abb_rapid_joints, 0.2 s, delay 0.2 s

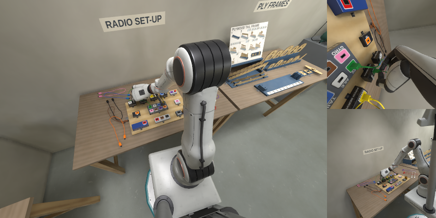R joints -3 17 125 -76 -45 6, 628 174 68, 67 7 -74, -10 99 0, 0, tips 24 51 156, 26 79 157, 9 64 90, -14 61 80, -31 59 73. Torso joints 508. Base. Camera 12 139 715, 57 -15 -81, -25 -97 0
MoveAbsJ [-3.4,17.0,124.6,-75.7,-44.9,5.7], vmax, fine, tool0;
g_MoveTo 0.0;
Set_thumb [24.1,50.8,155.6];
Set_index [26.3,78.6,157.3];
Set_middle [9.3,64.1,89.7];
Set_ring [-14.1,60.5,80.4];
Set_little [-30.8,58.8,72.9];
Set_torso [507.9];
Set_base [0.0,0.0,0.0];

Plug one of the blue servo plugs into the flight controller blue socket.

g_MoveTo 9.0;
Set_thumb [24.0,45.4,155.1];
Set_index [25.3,88.1,156.1];
Set_middle [9.3,63.3,99.8];
Set_ring [-14.0,57.8,89.6];
Set_little [-30.6,56.7,80.0];
